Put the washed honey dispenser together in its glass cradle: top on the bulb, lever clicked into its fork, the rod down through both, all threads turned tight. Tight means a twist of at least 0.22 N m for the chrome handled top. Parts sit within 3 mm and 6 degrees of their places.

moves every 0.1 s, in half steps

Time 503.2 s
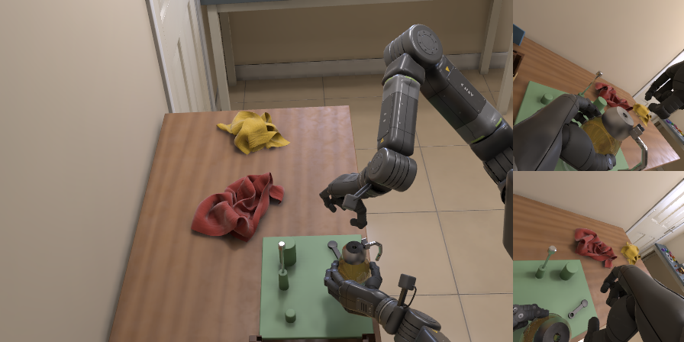C541 R524744488499600501429499571026t516517607i517574608m506544574r490540566l478539560e568675540 L529764469506525597600500494065t516492625i521415625m504408626r488412622l473416609e568715356

R494502541500462500500t500504499e513544579
R495508536500462500500t500504499i500496499m500500499r500500499l501500499e518542572
R495514530500462500500t500501500i500499500m500500501l501500500e513554569
R496520526500462500500t500501500i500497499m501500500e510562566
R497528521500462500500i500501500m500500501e516552558
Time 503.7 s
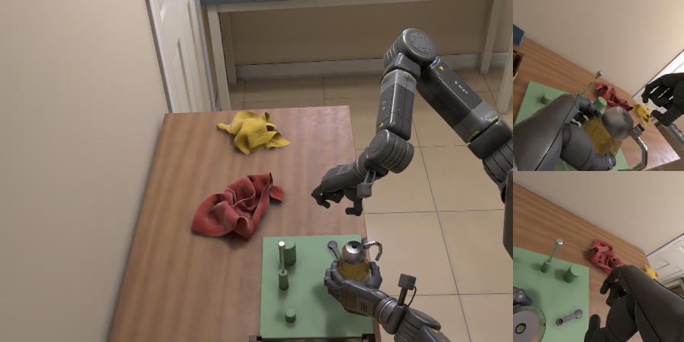C541 R522748497500600500409500542021t516521606i517571607m507544574r490540566l479539560e571688559 L529764469506526597600500494065t516492625i521415625m504408626r488412622l473416609e568715356

R498532517500460500500e521546550
R501536512500460500500
R501540512500462500500
R499540513500462500500
R499540513500462500500
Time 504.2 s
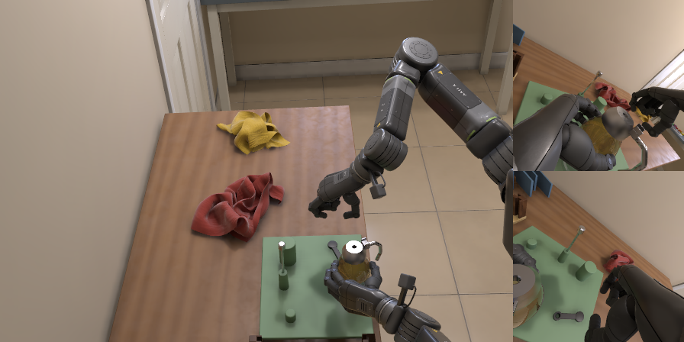C541 R521759501500600500400500507021t516521606i517572607m506544575r490540566l479539560e576701571 L529764469506526597600500494065t516492625i521415625m504408626r488412622l473416609e568715356

R499538513500462502500
R499538513500462502500
R499540511500460500500e526554531
R499538511498460500500e527548524
R499538513498462500500e529544524
